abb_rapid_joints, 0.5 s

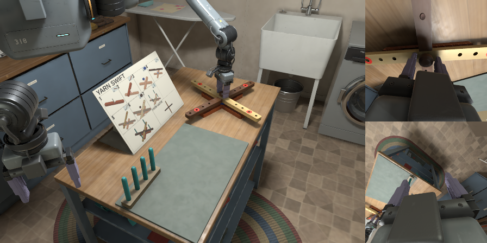R joints 83 -15 6 11 -64 -98 78, 659 -10 330, 0 0 -100, 0 -100 0, 94. L joints 83 114 -124 89 -49 4 159, 98 700 77, 0 0 -100, 100 6 0, 47. Torso joints 787. Base. Camera 1119 132 789, -75 26 -61, 35 94 -3
T_ROB_R: MoveAbsJ [82.9,-15.4,5.6,10.6,-63.9,-98.3,78.3], vmax, fine, tool0;
T_ROB_R: g_MoveTo 94.0;
T_ROB_L: MoveAbsJ [82.7,113.9,-124.4,88.7,-49.0,3.6,158.5], vmax, fine, tool0;
T_ROB_L: g_MoveTo 47.3;
Set_torso [787.1];
Set_base [0.0,0.0,0.0];

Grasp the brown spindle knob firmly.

T_ROB_L: MoveAbsJ [81.1,113.5,-123.8,88.9,-48.1,4.1,154.2], vmax, fine, tool0;
T_ROB_L: g_MoveTo 24.5;
Set_base [-0.1,0.0,0.0];
